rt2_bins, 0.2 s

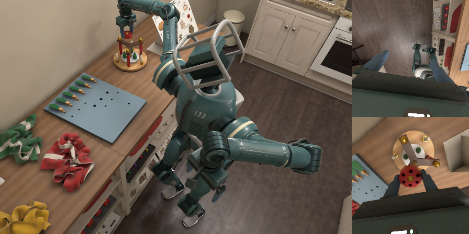R -27 -742 225, 0 0 -100, -99 -12 0, 54. L 333 303 448, 0 0 -100, 0 -100 0, 110. Base. Camera 674 512 1232, -43 -46 -78, -79 61 8

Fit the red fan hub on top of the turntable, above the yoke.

0 117 122 125 129 127 124 153 128 128 128 128 128 128 0 128 128 128
